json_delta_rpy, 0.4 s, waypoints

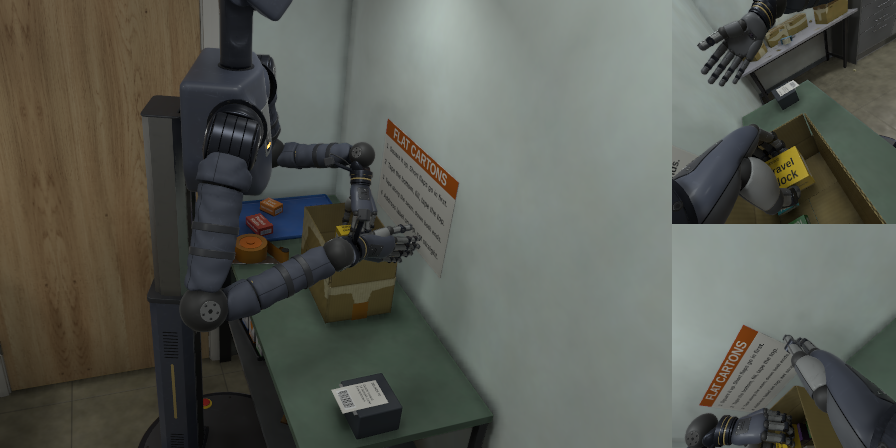R 410 -49 383, 3 100 -3, 95 -4 -32, 30, tips 56 104 74, 27 143 97, 4 154 102, -18 145 98, -40 125 83. L 350 139 245, -22 -2 -98, -29 96 4, 44, tips 15 -17 124, 21 -76 125, 4 -76 125, -13 -76 122, -28 -90 109. Base. Camera 224 -1395 1153, 5 87 -50, 100 -1 8

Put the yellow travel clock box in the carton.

{"right": {"position": {"x": -0.8, "y": 0.7, "z": 0.4}, "thumb": {"thumb_x": 0.6, "thumb_y": 0.4, "thumb_z": 0.2}, "index": {"index_x": 0.1, "index_y": 0.0, "index_z": 0.0}, "middle": {"middle_x": -0.2, "middle_y": 0.0, "middle_z": 0.0}, "ring": {"ring_x": -0.1, "ring_y": 0.0, "ring_z": 0.0}, "little": {"little_x": -0.4, "little_y": 0.5, "little_z": -0.9}}, "left": {"position": {"x": -0.5, "y": -2.1, "z": -100.1}, "rotation": {"roll": -0.3, "pitch": -0.3, "yaw": 0.2}, "grip": 0.31, "thumb": {"thumb_x": 1.0, "thumb_y": -15.0, "thumb_z": -2.0}, "index": {"index_x": -0.1, "index_y": 8.2, "index_z": -1.1}, "middle": {"middle_x": 0.1, "middle_y": 3.7, "middle_z": -0.7}, "ring": {"ring_x": 0.3, "ring_y": 2.2, "ring_z": -0.4}, "little": {"little_x": 0.1, "little_y": -0.1, "little_z": 0.1}}, "base": {"forward": 0.0, "left": 0.0, "turn_left": -0.1}}
